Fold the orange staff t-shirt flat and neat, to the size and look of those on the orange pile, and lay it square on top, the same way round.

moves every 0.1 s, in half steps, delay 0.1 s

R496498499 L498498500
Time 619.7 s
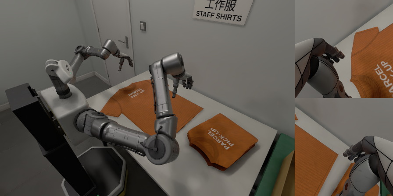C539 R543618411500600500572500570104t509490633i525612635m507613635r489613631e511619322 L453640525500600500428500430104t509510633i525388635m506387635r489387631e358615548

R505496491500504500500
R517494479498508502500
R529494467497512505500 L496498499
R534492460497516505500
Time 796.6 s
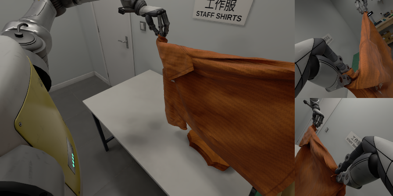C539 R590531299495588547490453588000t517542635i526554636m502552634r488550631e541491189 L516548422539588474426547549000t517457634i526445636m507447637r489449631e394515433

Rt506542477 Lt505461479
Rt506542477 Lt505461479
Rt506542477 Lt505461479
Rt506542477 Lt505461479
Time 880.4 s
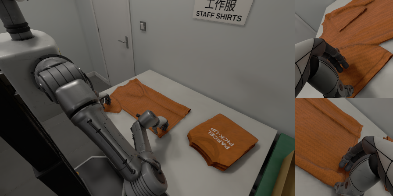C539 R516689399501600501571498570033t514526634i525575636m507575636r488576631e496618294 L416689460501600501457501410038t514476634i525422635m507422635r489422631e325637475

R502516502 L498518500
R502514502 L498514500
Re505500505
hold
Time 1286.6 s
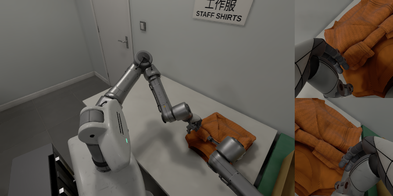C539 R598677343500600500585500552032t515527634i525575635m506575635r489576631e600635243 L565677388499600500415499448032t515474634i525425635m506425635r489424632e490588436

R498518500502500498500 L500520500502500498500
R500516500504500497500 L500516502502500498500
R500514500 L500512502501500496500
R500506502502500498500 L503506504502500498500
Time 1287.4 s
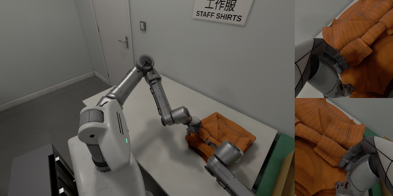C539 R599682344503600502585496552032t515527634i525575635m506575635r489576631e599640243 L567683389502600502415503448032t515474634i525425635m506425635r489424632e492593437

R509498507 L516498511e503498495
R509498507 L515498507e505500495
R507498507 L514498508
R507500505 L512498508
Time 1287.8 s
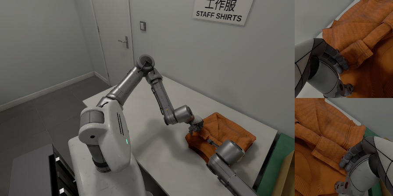C539 R602682345503600502585496552032t515527634i525575635m506575635r489576631e599640244 L571683391502600501415503448032t515474634i525425635m506425635r489424632e493593436

R507498503 L509498507
R505498503 L509498507
R505498503 L509500505
R505500503 L507500505
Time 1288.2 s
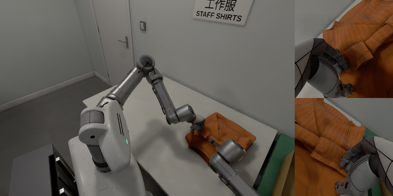C539 R603682346503600502585496552032t515527634i525575635m506575635r489576631e600640244 L574683393502600501415503448032t515474634i525425635m506425635r489424632e493593436

R505500503 L507500505
R503500504 L505498505i500499500
R503498504 L505498503
R503498504 L505498503
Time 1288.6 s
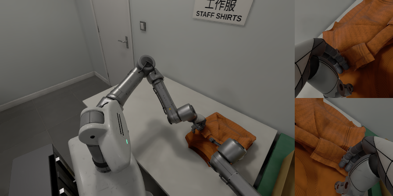C539 R605683347503600502585496552032t515527634i525575635m506575635r489576631e600640245 L575683394502600501415503448032t515474634i525426635m506425635r489424632e494594436

R502498502
L500500502
hold
hold
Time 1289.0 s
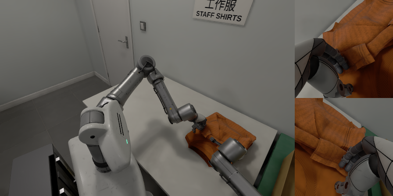C539 R605683348503600502585496552032t515527634i525575635m506575635r489576631e600640245 L576683395502600501415503448032t515474634i525425635m506425635r489424632e494594436

Li501499500
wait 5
Li499499500
hold
Li499498501
R500498500
R500500502498500502500 L502500500498500502500
R500502502497500505500 L504502499
R500504502495500507500 L504504499497500505500i501500500
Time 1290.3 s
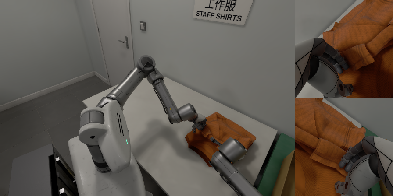C539 R606683348503600502585497552032t515527634i525575635m506575635r489576631e600640246 L576683395502600501415502448033t515474634i524424636m506425635r489424632e494594436

R502504502495500507500 L502506500495500507500
R500504502495500507500e502492512 L504504499495500509500
R500504502495500509500 L504506499495500509500i500500499
R500504502495500509500 L502506500493500509500
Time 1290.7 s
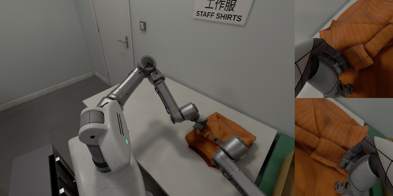C539 R606684348498600498585503552032t515527634i525575635m506575635r489576631e600639247 L577684395497600498415497448033t515474634i525424636m506425635r489424632e495594435

R500504502493500509500 L500506500493500509500
R500504502493500509500 L502504500493500509500
R500504502494500511500 L502504500493500509500e510490488
R498504500495500509500m500500501 L498504498495500509500i500499501m501499500
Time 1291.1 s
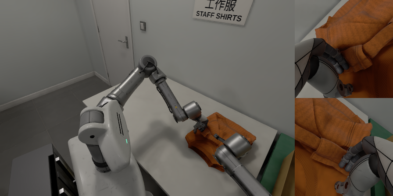C539 R606685348491599494585511552032t515527634i525575635m506575635r489576631e600638249 L578685394491599494415489448032t515474634i525426635m506425635r489424632e496593434

R497502496495500507500 L495504497
R493502495 L491504497499500504500i500498501
R493502497498500502500m501500500 L491504497499500504500
R491502495 L491502497
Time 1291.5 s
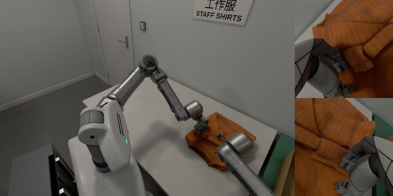C539 R606685348486599491584516551032t515527634i525575635m506575636r489576631e601637250 L577686394487599492416485449032t515474634i525426635m507424635r489424632e497591433

R493502495 L491502495
R491502493i499501500 L489502496
R491502495 L489504498m500501500
R491500495 L489504498
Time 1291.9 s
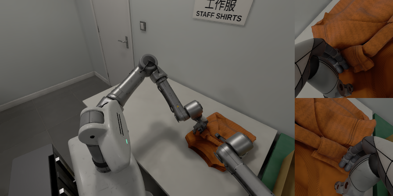C539 R604686347486599491584517551032t515527634i525575635m507575636r489576631e601637249 L576686393486599491416484449033t515474634i525424636m507424635r489424632e497591433

R491500495m499501499 L489502496m499501500
R491502493 L489502496
R491502493i501499500 L489502496i500501500
R489502494 L489502496
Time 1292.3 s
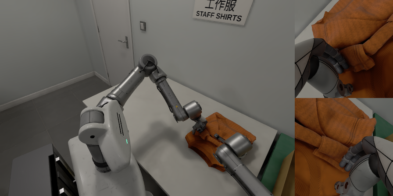C539 R603686346486599491584517551033t515527634i524577635m506576635r489576631e600637248 L575686393486599491416484449033t515474634i525423636m506425635r489424632e496591433

R491500495i501498500m500499500 L489502496i500502500
R491500495 L491502495
R493498495 L491500495
R493500495m500500501 L491500497
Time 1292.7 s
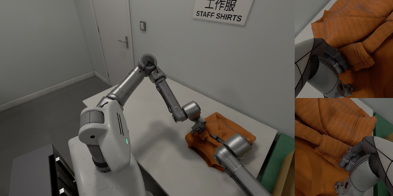C539 R602686345486599491584517551032t515527634i525575635m506575635r489576631e600637247 L573686392486599491416483449033t515474634i525424636m506425635r489424632e496591434

R493498497 L491500497i501501499
hold
Ri499499500
R498500498 Li500501500
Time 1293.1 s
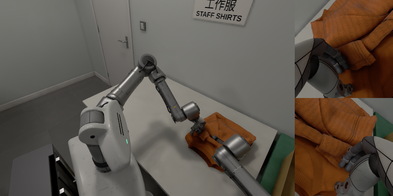C539 R601686345486599491584517551032t515527634i525575635m506576636r489576631e600637247 L572686391486599491416483449032t515474634i526425635m506425635r489424632e496591434

Rm501499500
Li499501500
hold
R496500499
Ri501500500 L496500499498500500500
R496500499m499500500 L494502499i500502500
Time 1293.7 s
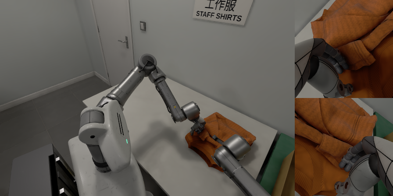C539 R601686344486599491584517551032t515527634i524575635m507575636r489576631e600638247 L572686391486599491416483449033t515474634i525425635m506425635r489424632e496591434

R493500497 L494502499
R493500497 L493502497
R493500497
R493500497i499500500m500501500 L493500497
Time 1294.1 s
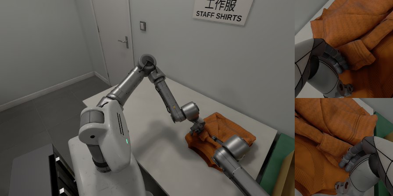C539 R600686344486599491584517551032t515527634i525575636m506575636r489576631e600638247 L571687391486599491416483449032t515474634i525425635m506425635r489424632e495591434

R491500495 L491500497
R491500495 L489500496
R491500495m500500499 L489500496
R491500495 L489500496
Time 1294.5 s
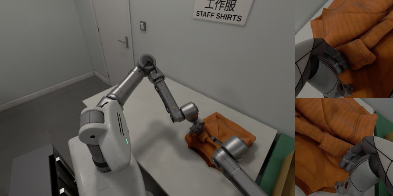C539 R599686343486599491584517551033t515527634i524576636m506576636r489576631e600638246 L570687391486599491416483449033t515474634i525425635m506425635r489424632e495591434

R491500493 L489500496
R491498493i500498499 L489500496m501500500
R491498493 L489500494
R489500496498500502500m500500501 L489500494i499502500
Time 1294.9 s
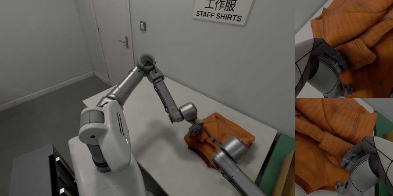C539 R598686342486599491584517551033t515527634i524576635m506575635r489576631e600638245 L569687390486599491416483449033t515474634i525425635m506425635r489424632e494591435

R489500496 L489500496
R491500495i501499500 L491502495m500499500
R493500495 L491502495
R493500497i501499501 L491500495i500503500r499501499
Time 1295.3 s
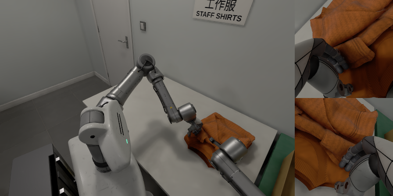C539 R596686341485598491584518551032t515527634i525575635m506576636r489576631e600638245 L567687389486599491416483449033t515474634i524424636m507425635r489424632e494591435

Lm499500500
hold
Ri499499500 Li500504499
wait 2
Lm501501500
Ri500499499
R498498498 Li500502499
R496494499502500498500e500494502 L498496498
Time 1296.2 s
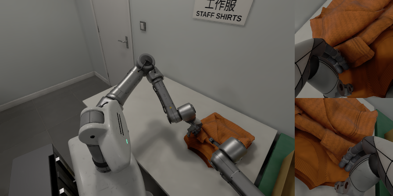C539 R596686341485598491584518551032t515527634i525575636m506575636r489576631e600638245 L567687389486599491416483449032t515474634i525426635m507425635r488425631e493591435

R496488499 L498490498502500500500i500501499
R498482498501500496500 L496484499502500498500
R498480498503500495500 L496482499501500496500i501499500
R498478500503500495500 L498480500503500495500
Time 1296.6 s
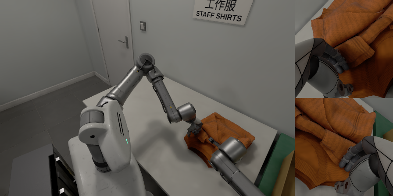C539 R595685341486599491584516551032t515527634i525575635m506575636r489576631e600636244 L566685389486599491416484449031t515474634i525427634m507425635r488425631e493590435

R498478500503500495500i500501501 L500478500503500495500i500498501
R498480500503500495500 L500478500503500495500
R498482498503500493500 L498480500503500495500
R500482500505500493500 L500484500505500493500e499490496
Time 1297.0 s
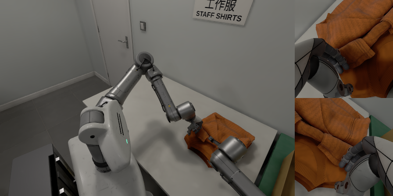C539 R596681341490599494585512552033t515527634i525575636m506575636r489576631e600635244 L567681389489599493415487448032t515474634i525425635m507425635r488425631e492588435

R503482504507500491500 L502486502507500491500
R505486505507500491500 L509486503507500491500
R509488507504500489500 L511488504507500491500
R510490510505500491500 L513492506505500491500
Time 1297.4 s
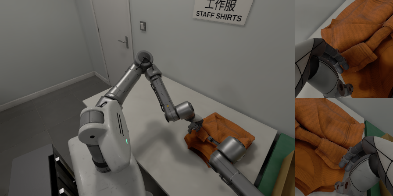C539 R597677342496600498585505552033t515527634i525575636m506575636r489576631e600634243 L568678389495600497415494448032t515474634i525425635m507425635r488425631e491587435

R510490510505500491500 L513494506505500491500
R510492509505500493500 L513494506505500493500
R509494507503500493500 L511494504503500493500
hold
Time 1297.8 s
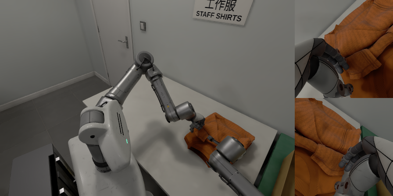C539 R599676344502600501585498552033t515527634i525575636m506575636r489576631e600635244 L571677391501600501415501448032t515474634i525425635m507425635r488425631e492588435

R500498502
hold
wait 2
R498492500t500498501i500501500m500501500r500501500 L498492500t500502500i500498500m499498500r500498500
R498484500t499495501i500505500m500505500r500505500 L498484498t499505500i500495500m499494500r500494500
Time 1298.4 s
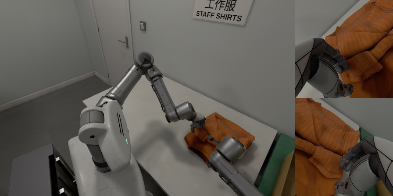C539 R600676345503600502585496552033t515527634i525575636m506575636r489576631e600635244 L572677391502600501415503448032t515474634i525425635m507425635r488425631e492588435

R498478500t499492500i500508499m500508499r500508500 L500478498t499508500i500491500m500491500r500491500
R498478500500500502500t498490500i500510500m500510500r500510500 L500476498t498510500i500489500m500489500r500489500
R498476502t498489500i500511500m500511500r500511500 L500474498t498511500i500489500m500489500r500489500
R499478504t498489500i500511500m500511500r500511500 L499476496t498511500i500489500m500489500r500489500
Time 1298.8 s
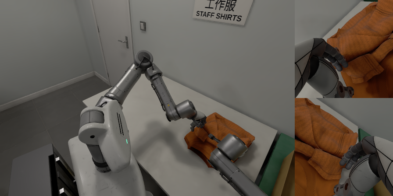C539 R600672345503600502585497552048t513519634i525583635m506583635r488583631e600633244 L572673391502600501415503448048t513481634i525417635m506416635r488416631e491586435

R497480505t498489500i500511500m500511500r500511500 L499480496t498511500i500489500m500489500r501489500
R497486507498498502500t499491499i500509500m500509500r500509500 L501486496500500502500t499509500i500492500m500492500
R497490507498494502500 L501490496500504502500e503490493
R499496506498488502500 L503496495498508502500r500498500e501494496
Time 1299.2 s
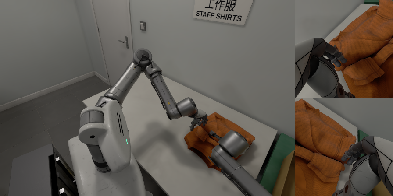C539 R600669346502600501585498552074t511506634i525597636m506596635r488597631e601631246 L573669390502600501415502448075t511494634i525403635m506403635r489402631e490583434

R497498507498486502500t500499500 L503498495498510502500
R497500509498484500500e500496500 L503500495498510502500
R498498511500484500500e500496500 L505500493500512500500
R498500511500484502500e500496500 L505500493500512500500
